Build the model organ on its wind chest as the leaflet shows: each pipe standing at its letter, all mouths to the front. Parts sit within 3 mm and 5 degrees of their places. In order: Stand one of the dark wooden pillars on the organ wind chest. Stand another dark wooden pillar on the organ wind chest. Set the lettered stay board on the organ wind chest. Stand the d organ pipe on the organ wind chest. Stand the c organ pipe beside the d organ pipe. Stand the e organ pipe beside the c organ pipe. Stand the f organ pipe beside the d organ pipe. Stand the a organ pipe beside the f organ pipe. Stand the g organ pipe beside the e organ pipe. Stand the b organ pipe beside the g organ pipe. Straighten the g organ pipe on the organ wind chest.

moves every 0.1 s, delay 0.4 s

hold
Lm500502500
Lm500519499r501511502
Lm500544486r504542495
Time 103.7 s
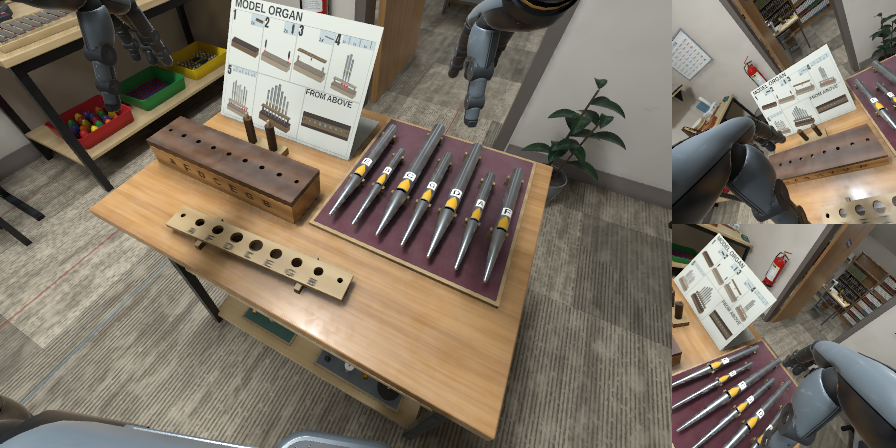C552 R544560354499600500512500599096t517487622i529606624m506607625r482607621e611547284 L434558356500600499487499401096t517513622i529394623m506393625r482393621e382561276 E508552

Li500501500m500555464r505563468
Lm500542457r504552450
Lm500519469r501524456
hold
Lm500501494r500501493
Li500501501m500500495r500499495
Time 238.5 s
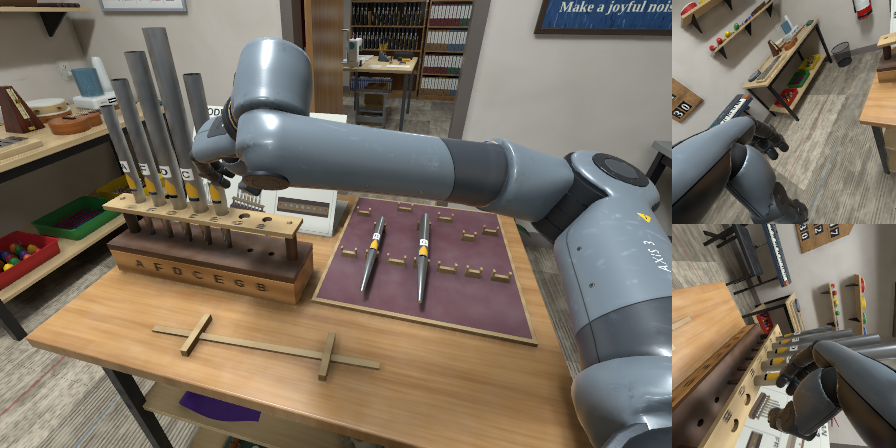C533 R467558369502585552404488524027t517525623i525568625m506568625r487541567e575546328 L358549273500600501570501428068t517496624i527411625m506411625r487460566e381561187 E475533

R551519519487498508500
R550518519488498508500
R550519519489498508500
R550520518489497508500
R550520518490497508500
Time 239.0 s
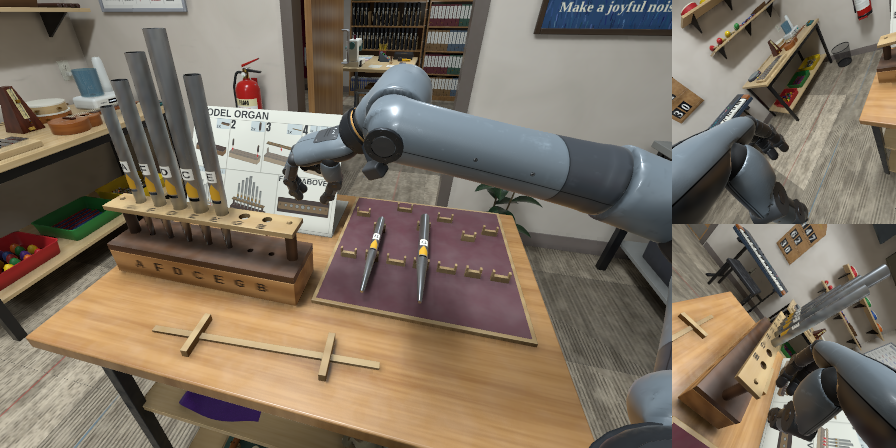C533 R498569379485595526405479524027t517525623i525568625m506568625r487541567e598544312 L358549273500600501570501428068t517496624i527411625m506411625r487460566e381561187 E475533

R549520518491497507500
R548521518494497506500e501507501
R547522517497498504500e500507503
R547522517499499502500e499507504
R545524516501499500500e499511504
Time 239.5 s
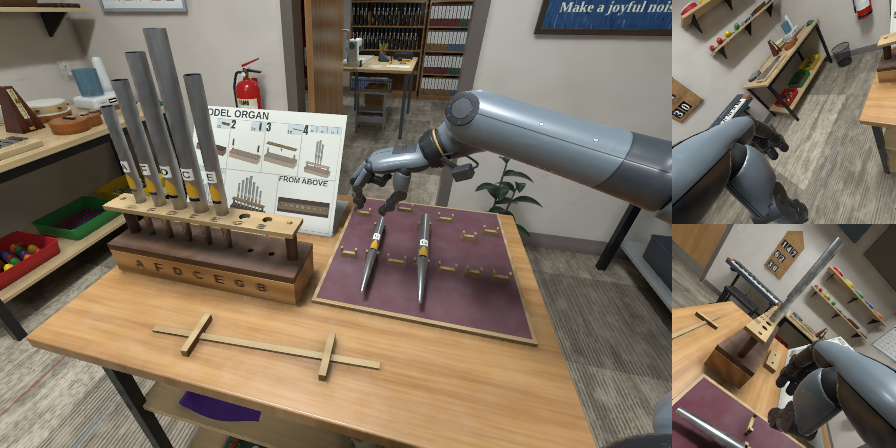C533 R522579388471595509408470524027t517525623i525568625m506568625r487541567e604544305 L358549273500600501570501428068t517496624i527411625m506411625r487460566e381561187 E475533

R539524515e497513508
R533525513
R522519510501500500500
R512513506
R505506502
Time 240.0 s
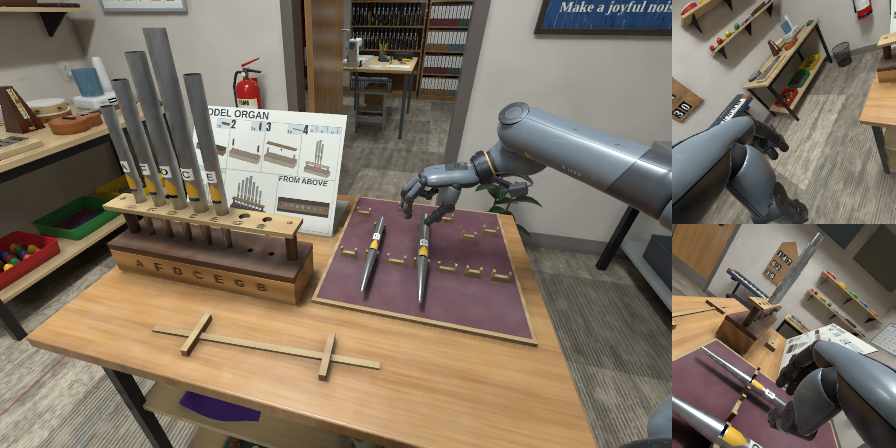C533 R546591398467594507409466522027t517525623i525568625m506568625r487541567e603549307 L358549273500600501570501428068t517496624i527411625m506411625r487460566e381561187 E475533

hold
hold
hold
R498506501t500498500i500502500m500502500
R496512501
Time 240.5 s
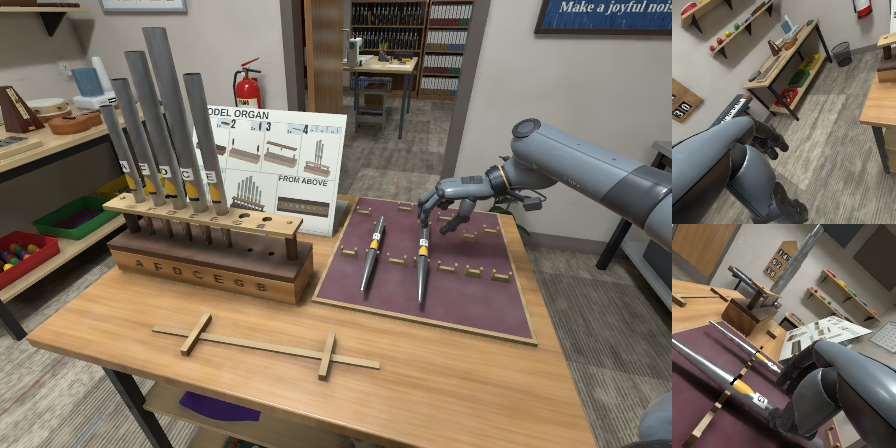C533 R553597401466594508409465522027t517525623i525568625m506568625r487541567e602552309 L358549273500600501570501428068t517496624i527411625m506411625r487460566e381561187 E475533

R494519502499500499500
R493522502
R493519502
R495514501
R497507500
hold
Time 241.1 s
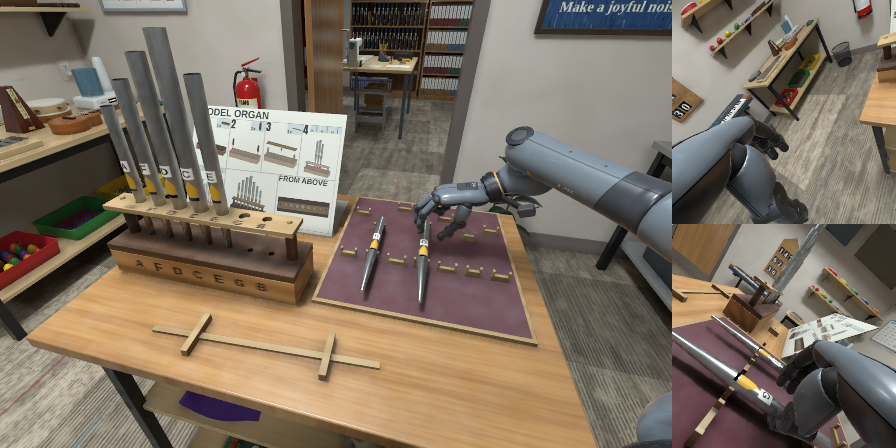C533 R551604402467594507408466522030t517523623i526570625m506570625r487541567e601556311 L358549273500600501570501428068t517496624i527411625m506411625r487460566e381561187 E475533

hold
Rt500503500i500498500m500497500
Rt500505500i500495500m500495500
Rm500495500
Rt500504500i500495500m500495500
Rt500503500i500495500m500495500
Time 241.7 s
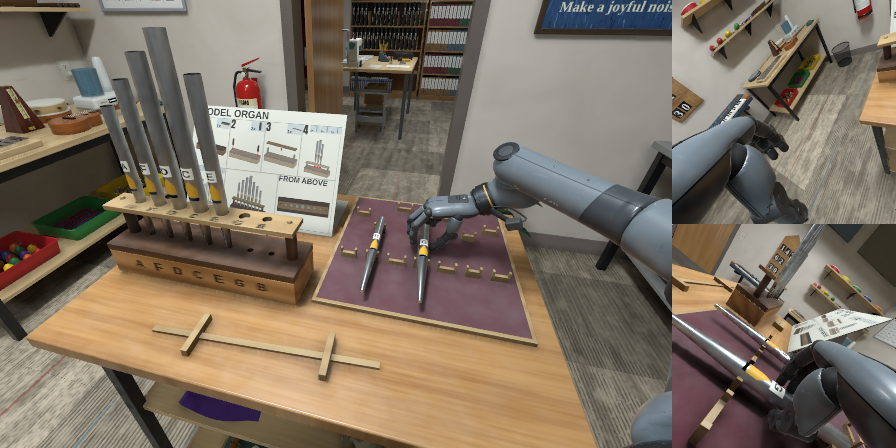C533 R549609402467594507408466522031t517523623i526570625m506570625r487541567e601558311 L358549273500600501570501428068t517496624i527411625m506411625r487460566e381561187 E475533

Rt500503500i500499500m500500499
Rt501508498i500496499m500495498r500500499
R501501500t502519494i499491497m500491496r500500497
R501500500t503527490i499486495m500486494
R500497500t503525490r500500497
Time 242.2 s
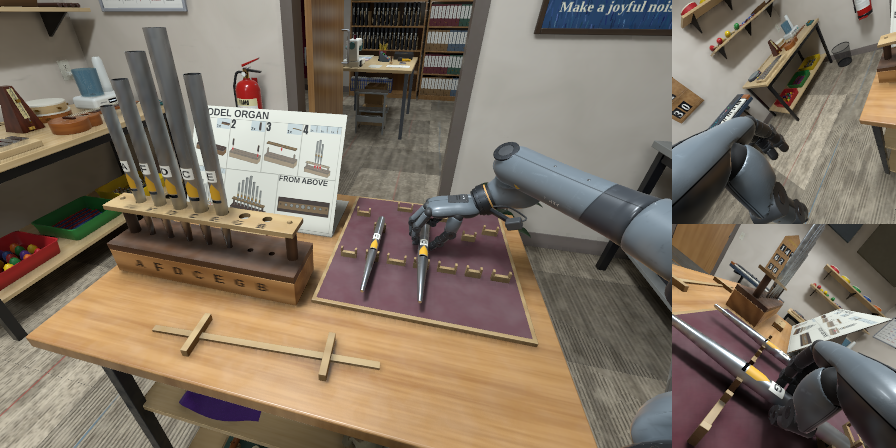C533 R549608403467594507408466522020t517528624i525564625m506564625r487541567e601558311 L358549273500600501570501428068t517496624i527411625m506411625r487460566e381561187 E475533

R500491500t503526490i499485495m500485494r500500497
R500480500501500500500
R498471499502500500500r500500497
R494461498505500498500
R489454497508501497500r500500497
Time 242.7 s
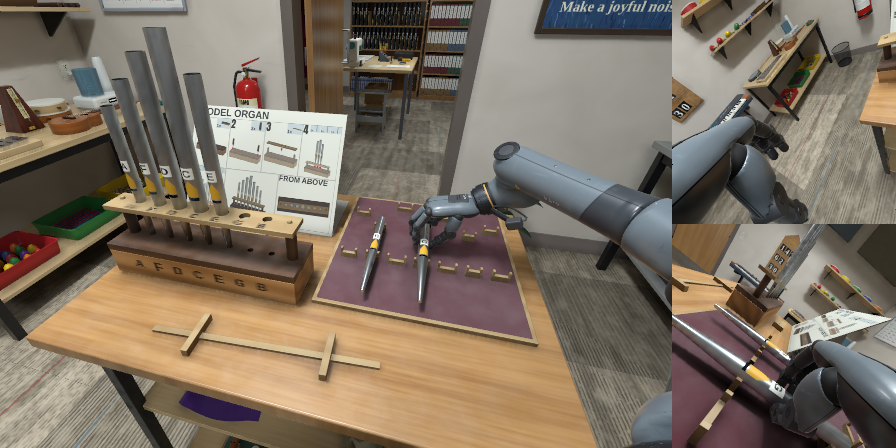C533 R549607402467594507408467522017t517531623i525564624m506564624r487541562e601557311 L358549273500600500570501428068t517496624i527411625m506411625r487460566e381561187 E475533

R481451494511502495500
R475453491514502494500
R469455489516502493500r500501499
R466457489516503492500
R464459488516503491500
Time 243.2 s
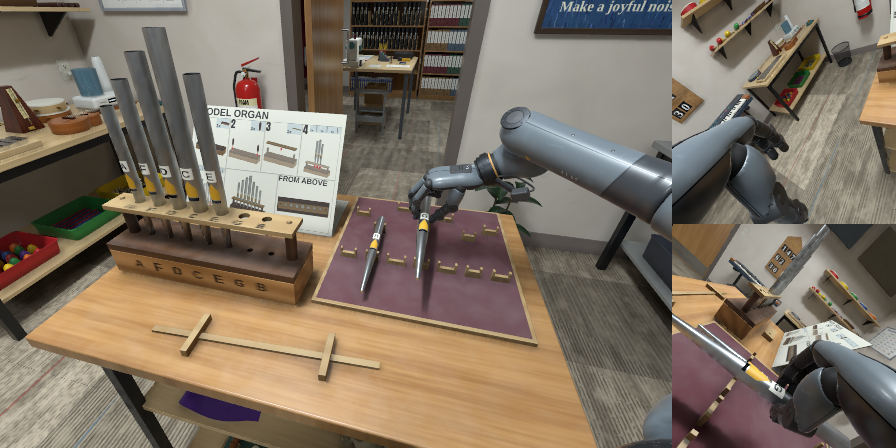C533 R544586401472594519407468520016t517530623i525563624m506563624r487541558e604547306 L358549273500600500570501428068t517496624i527411625m506411625r487460566e381561187 E475533

R462461487516503491500r500501499
R460463485516502491500
R459465484516501492500
R459466484516500492500e493504513
R459468483517500493500
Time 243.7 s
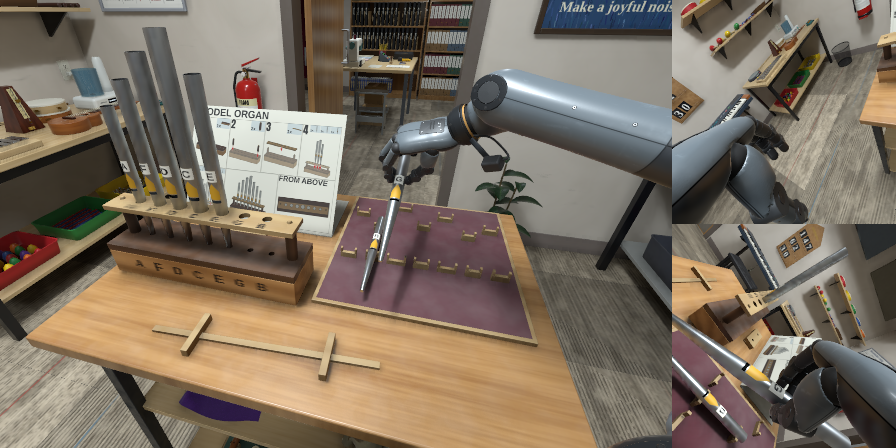C533 R526563396489587548404478517016t517530623i525563624m506563624r487542557e606536299 L358549273500600500570501428068t517496624i527411625m506411625r487460566e381561187 E475533

R458469481517499494500
R458471480517498494500
R458473479518497495500
R458477478519497496500
R458479477519496497500
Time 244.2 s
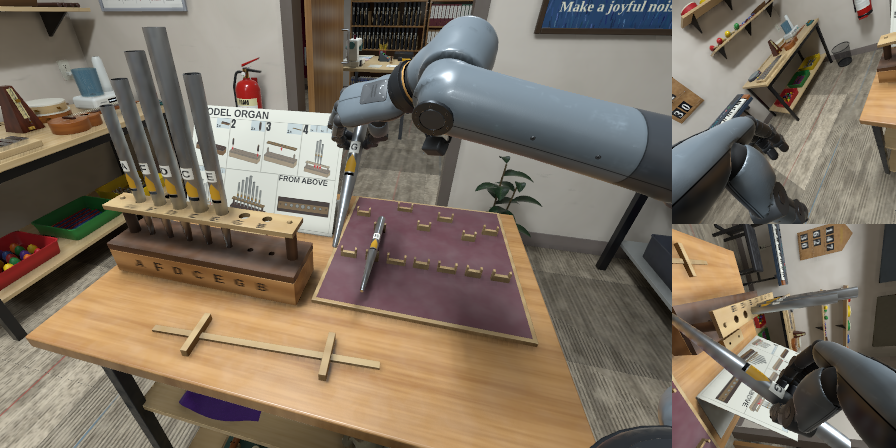C533 R502542385501566575401488511016t517530623i525563624m506563624r486542557e601539307 L358549273500600501570501428068t517496624i527411625m506411625r487460566e381561187 E475533

R458481476519496497500
R457484475519497497500
R456487475518497497500
R456492479518497497500
R459497486518498497500e464505516
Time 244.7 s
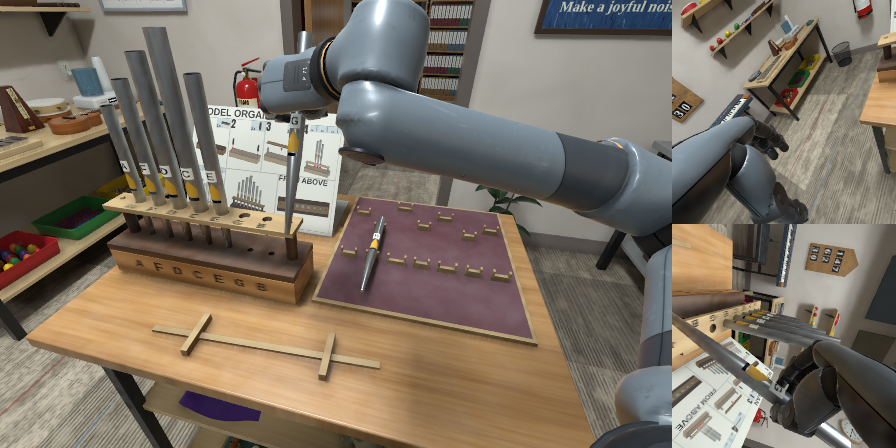C533 R478529373499536593400493502016t517530623i525563624m506563624r486542557e587545322 L358549273500600501570501428068t517496624i527411625m506411625r487460566e381561187 E475533

R468504499516498497500
R480509512512499497500
R493512521507499498500
R501511525504499499500
R505508520
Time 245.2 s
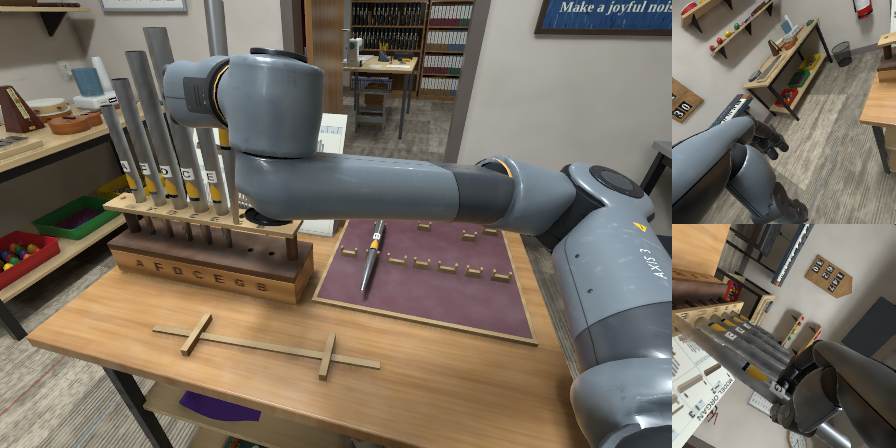C533 R459526366497507600400498497016t517530623i525563624m506563624r486542557e568549332 L358549273500600501570501428068t517496624i527411625m506411625r487460566e381561187 E475533

R504504513
R502501506
hold
hold
hold
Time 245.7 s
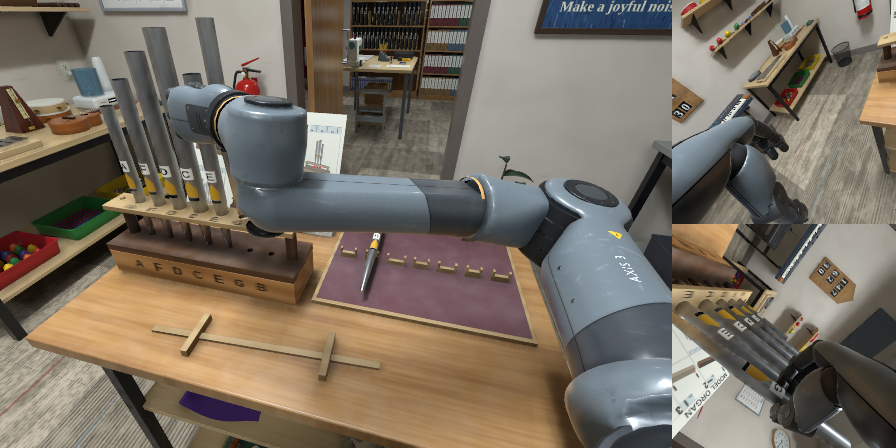C533 R457531376496500600400500496016t517530623i525563624m506563624r486542557e568554331 L358549273500600501570501428068t517496624i527411625m506411625r487460566e381561187 E475533

hold
R500503502501501500500
R500508505501502501500
R500518506501502501500
R500526504
R500531503499500500500
R501532502e504513498
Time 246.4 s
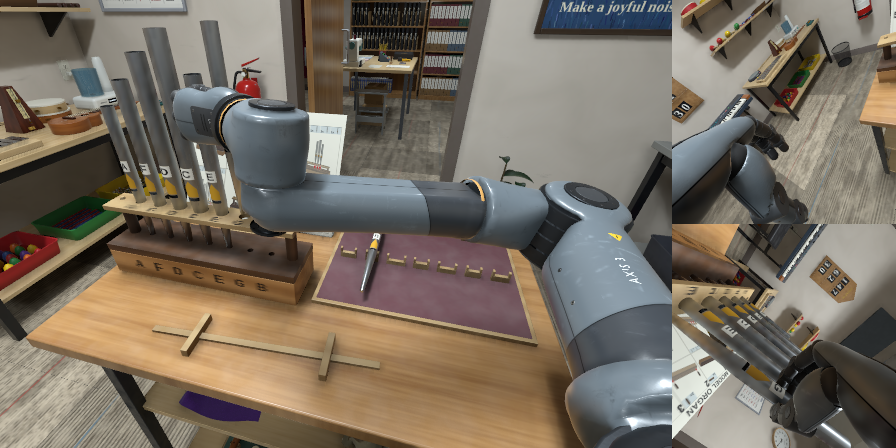C533 R457532378498499600400499498016t517530623i525563624m506563624r486542557e568555332 L358549273500600501570501428068t517496624i527411625m506411625r487460566e381561187 E475533

R500527501e504511498
R500519501e501508499
R500510500
hold
hold
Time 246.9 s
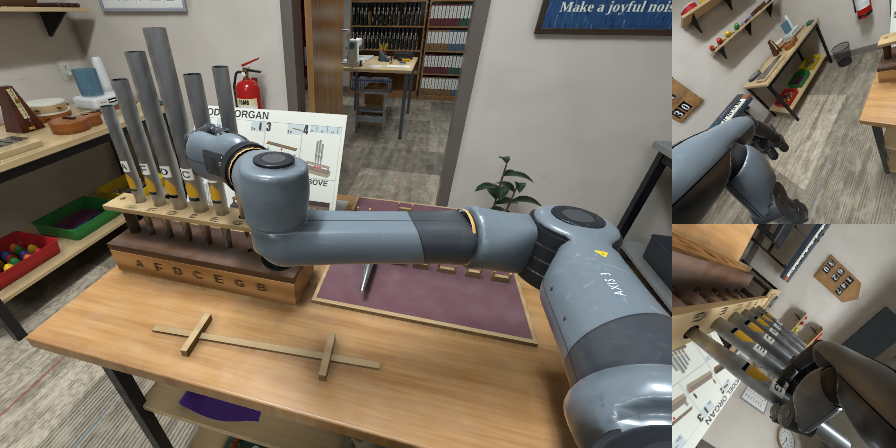C533 R457548379499500600400499499016t517530623i525563624m506563624r486542557e569563331 L358549273500600501570501428068t517496624i527411625m506411625r487460566e381561187 E475533

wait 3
R500500500499500499500
R500502500
R500503500
R500505500499501500500m500487495
R500504500
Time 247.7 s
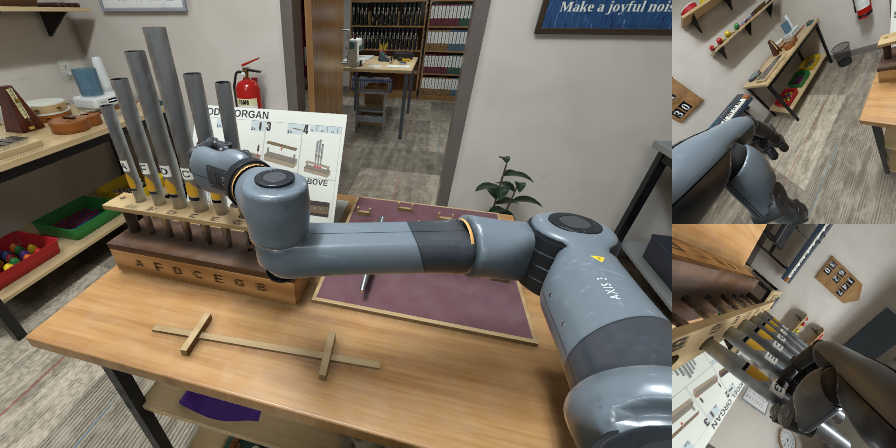C533 R457551380499501600400499499016t517530623i525563624m506563624r486542557e569563331 L358549273500600501570501428068t517496624i527411625m506411625r487460566e381561187 E475533

R500504500
R500504499
R500505499
R500505500500500499500
R500505500
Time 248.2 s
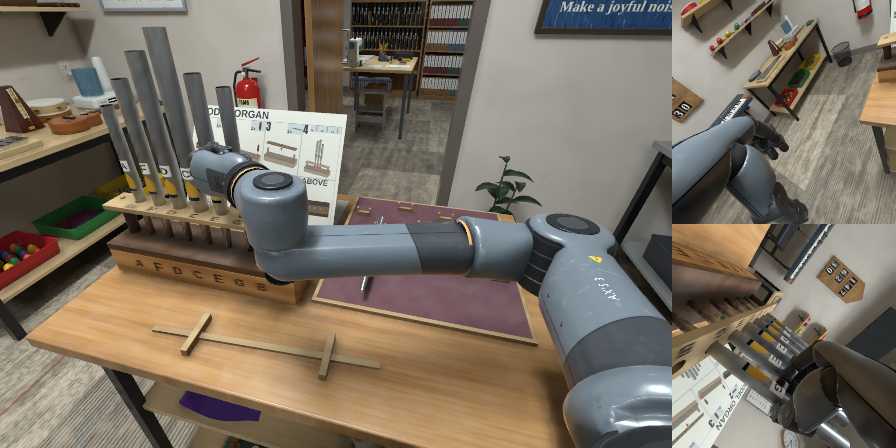C533 R457553380500502600400500500016t517530623i525563624m506563625r486542557e569564331 L358549273500600501570501428068t517496624i527411625m506411625r487460566e381561187 E475533

R500505500
R500505500
R500503500
R500502500
hold
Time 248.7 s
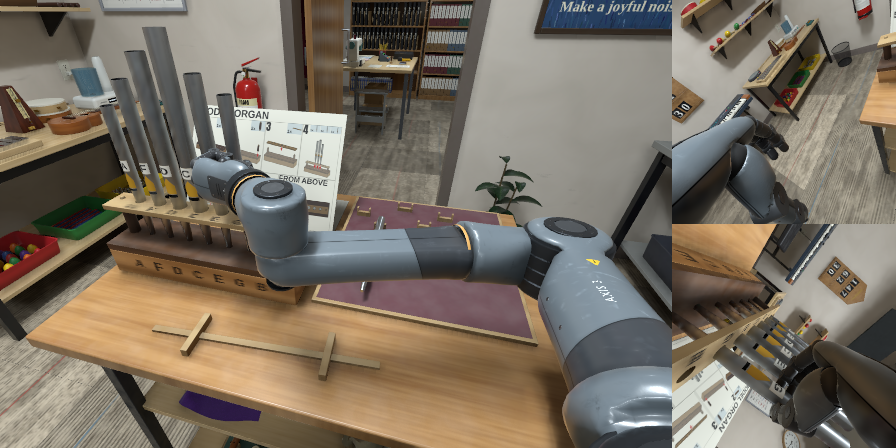C533 R457556380500502600400501500016t517530623i525563624m506563625r486542557e569566331 L358549273500600501570501428068t517496624i527411625m506411625r487460566e381561187 E475533

hold
Rt502520493i499490497m500490496
Rt501507498i500496499m500496499
Rt500499500i500501500m500501500
Rt500499500i500501500
Rt500499500i500502500m500502500
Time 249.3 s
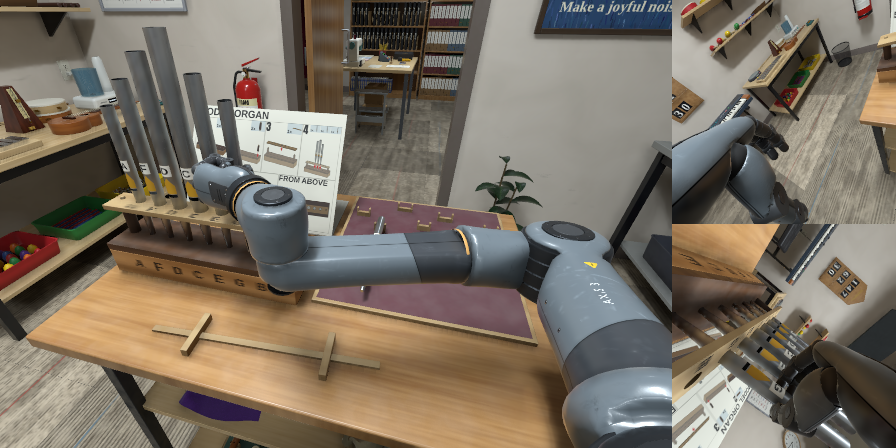C533 R457557380500502600400501500018t517529623i525564625m506563625r486542557e569566331 L358549273500600501570501428068t517496624i527411625m506411625r487460566e381561187 E475533

Rt500498500i500502500m500502500
Rt500496500i500505500m500505500r500499502
Rr500499505
Ri500502500r500498506
Rr500499506
R500500499r500499505
hold
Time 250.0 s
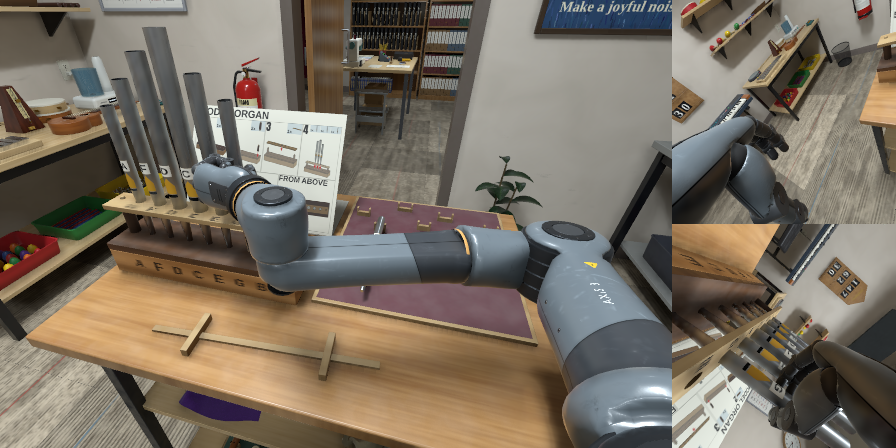C533 R457557380500502600400501500028t517525623i526569625m506569625r487541559e569566331 L358549273500600501570501428068t517496624i527411625m506411625r487460566e381561187 E475533

R500500499r500500502
R500500499
R500500498
R500500497
R500500497
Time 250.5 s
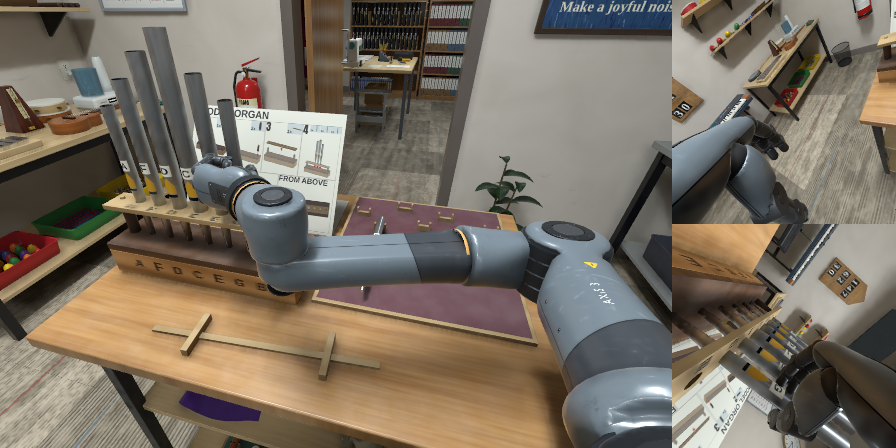C533 R457557380500502600400501500029t517524623i526569625m506570625r487540566e569566331 L358549273500600501570501428068t517496624i527411625m506411625r487460566e381561187 E475533

R500500496
R500500495
R500500492
R500499487499500500500
R501497479498500501500
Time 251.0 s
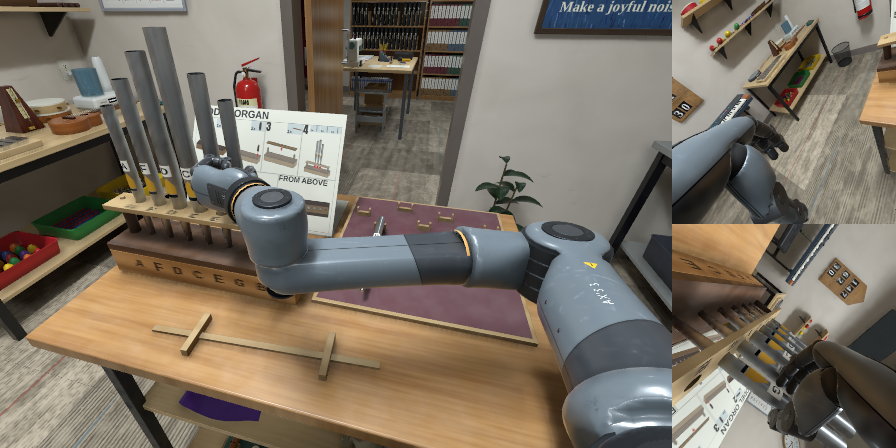C533 R457557378500502600400501499029t517524623i526569625m506570625r487540566e569567331 L358549273500600501570501428068t517496624i527411625m506411625r487460566e381561187 E475533

R504493474495500501500
R513485477490500502500
R524477484485500504500e521479494
R532475497482500504500e531472489
R537478510481501504500
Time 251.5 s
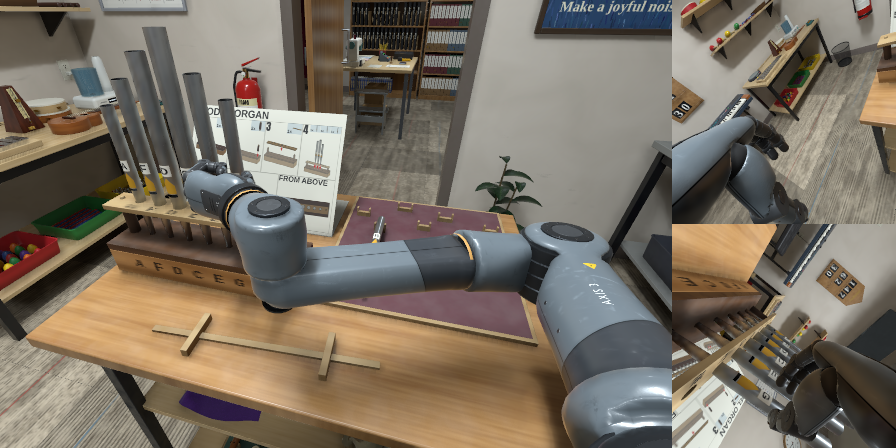C533 R458556369499506600400500499029t517524623i526569625m506570625r487540566e569566330 L358549273500600501570501428068t517496624i527411625m506411625r487460566e381561187 E475533

R539486520481501504500
R539493525481500504500
R539501526481500504500
R538508527481501504500
R536514527481501504500
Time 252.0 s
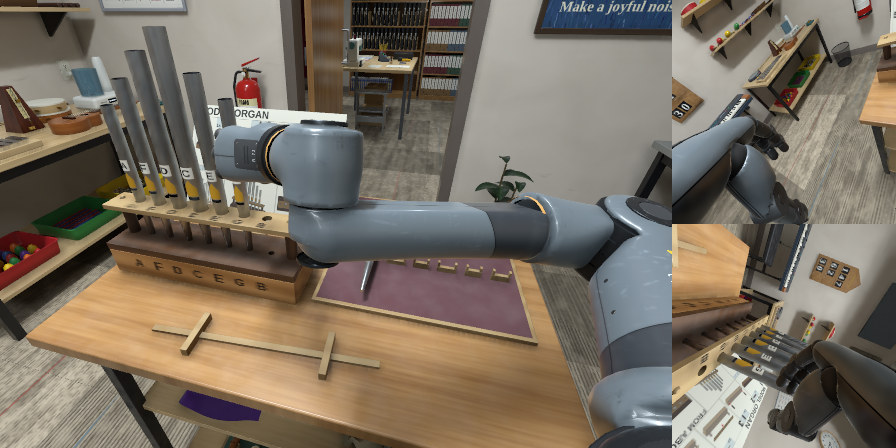C533 R475546370498537593400493501029t517524623i526569625m506570625r487540566e586553323 L358548273500600501570501428068t517496624i527411625m506411625r487460566e381561187 E475533

R535518527481501505500
R534522526482501505500
R533525525482501505500
R532528524482501506500
R531530524482500506500
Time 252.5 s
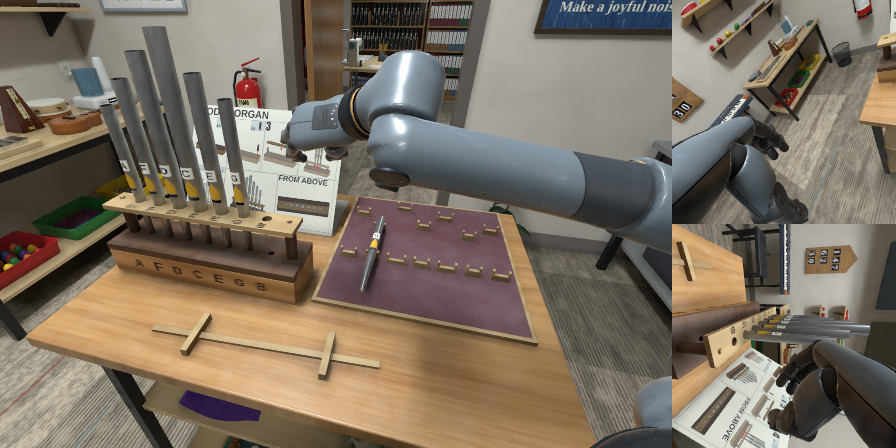C533 R495552384494567574401487505029t517524623i526569625m506570625r487540566e600545311 L358549273500600501570501428068t517496624i527411625m506411625r487460566e381561187 E475533

R530533522481500506500e499505503
R528534521481501507500e497510506
R528536520482501506500
R527538519482500506500
R524539518482500506500
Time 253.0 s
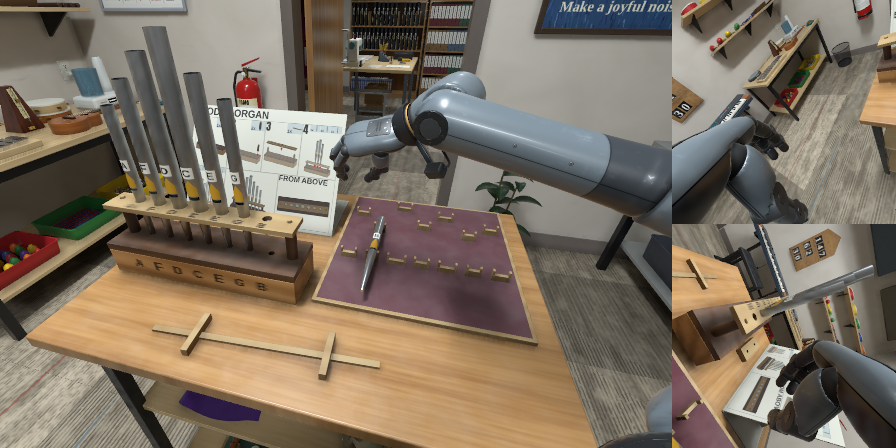C533 R512569397486587547403479511029t517524623i526569625m506570625r487540566e602545309 L358549273500600501570501428068t517496624i527411625m506411625r487460566e381561187 E475533

R520540516483500506500
R512533511486500504500
R505524506490500502500
R502512503495500501500
hold
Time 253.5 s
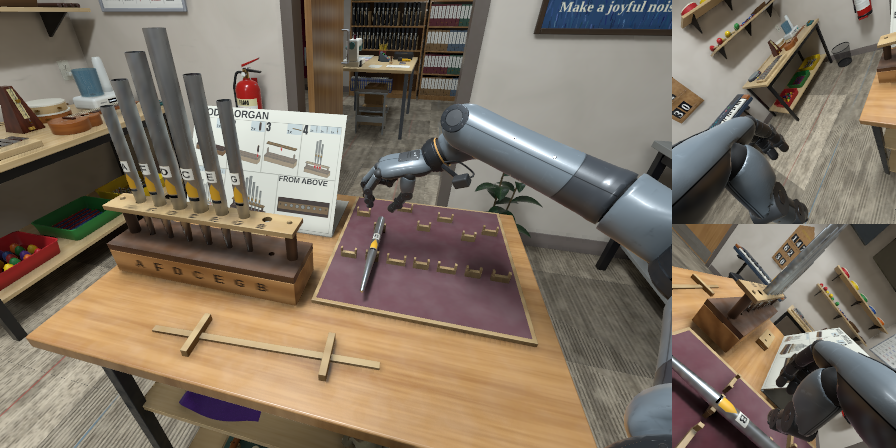C533 R526592407474596513406472520029t517524623i526569625m506570625r487540566e595557316 L358549273500600501570501428068t517496624i527411625m506411625r487460566e381561187 E475533

hold
hold
R498506501m500499500
R496513501500501499500t500504500i500498500m500497499
R495520501t500501500i500499500m500499500
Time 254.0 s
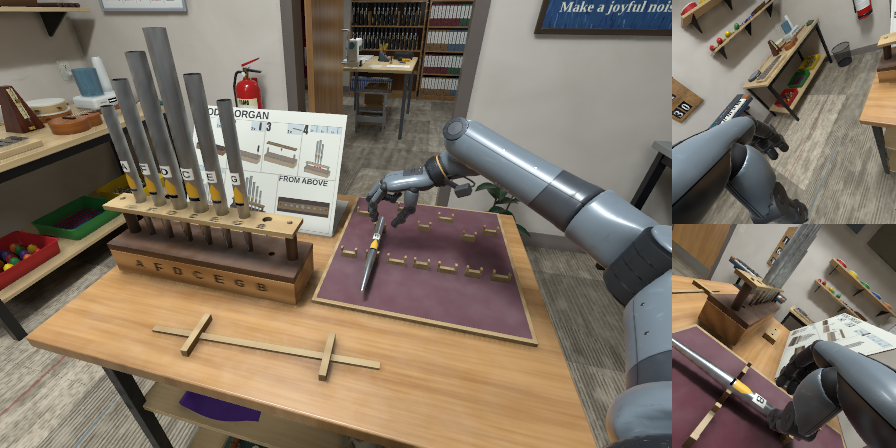C533 R526597408473596506407472522029t517524623i526569625m506570625r487540566e592562319 L358549273500600501570501428068t517496624i527411625m506411625r487460566e381561187 E475533

R494523501
R495520501e497504502
R496515501e498501501
R498507501e498503501
hold
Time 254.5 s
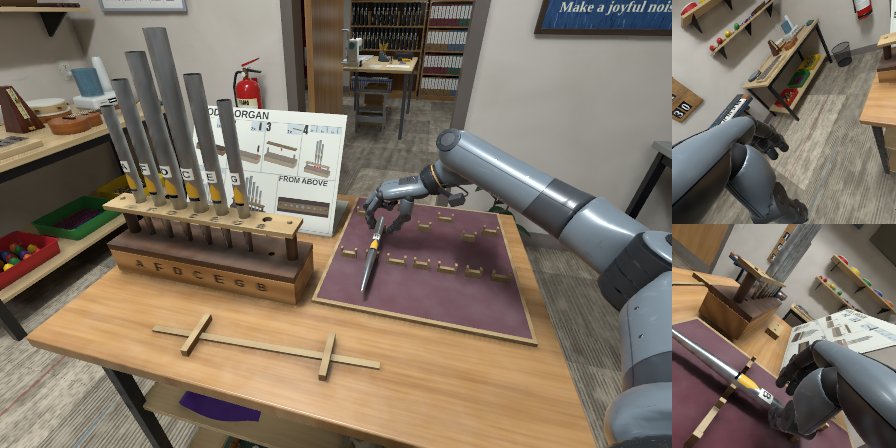C533 R524604408473596506407473523026t517525623i525568625m506568625r487540566e590565320 L358549273500600501570501428068t517496624i527411625m506411625r487460566e381561187 E475533

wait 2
Rt500502500i500497500m500497500
Rt500504500i500495500m500494500
Rt500504500
Rt500504500i500495500m500494500
Rt500504500i500499500m500499499
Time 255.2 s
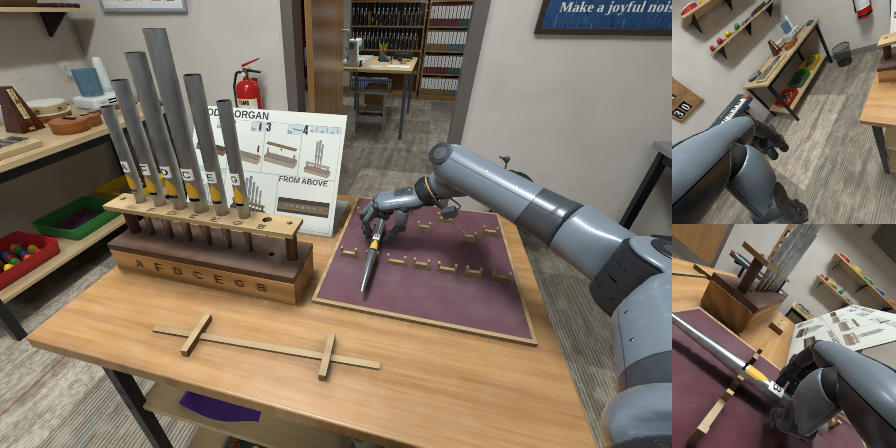C533 R523609409474596506407473523027t517525623i525568625m506569625r487540566e590566320 L358549273500600501570501428068t517496624i527411625m506411625r487460566e381561187 E475533

Rt500504500m500500499
Rt500500499i500498499m500497499
Rt501509497i499492498m500492497r500500499
Rt502519493i499487496m500487495r500500497
Rt503526490i499484495m500485493
